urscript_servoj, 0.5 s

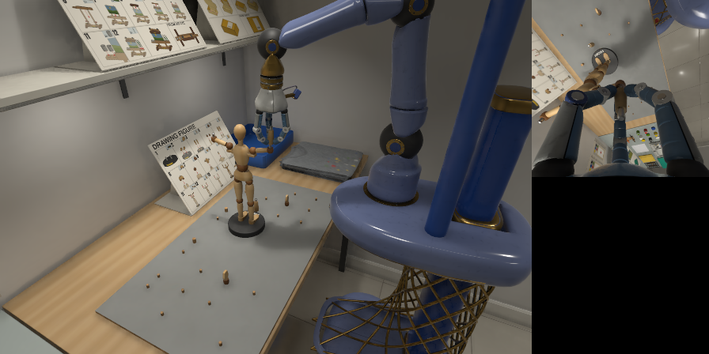R joints 12 1 34 110 -2 68 -97, 402 126 1158, 4 -1 -100, -49 87 -3, 13, tips 0 -15 146, 13 7 146, -13 6 145. Torso joints 591. Base. Camera 81 891 1514, 35 -79 -50, -92 -39 -3
servoj([0.2121, 0.0104, 0.5870, 1.9176, -0.0338, 1.1793, -1.7008])
rq_move(231)
set_thumb([0.000, -0.015, 0.146])
set_index([0.013, 0.007, 0.146])
set_middle([-0.013, 0.006, 0.145])
set_torso([0.591])
set_base([0.000, 0.000, 0.0000])

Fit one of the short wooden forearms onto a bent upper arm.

servoj([0.2087, 0.0214, 0.5877, 1.9388, -0.0409, 1.1486, -1.6931])
rq_move(255)
set_thumb([0.000, -0.005, 0.141])
set_index([0.002, 0.000, 0.140])
set_middle([-0.003, 0.000, 0.140])
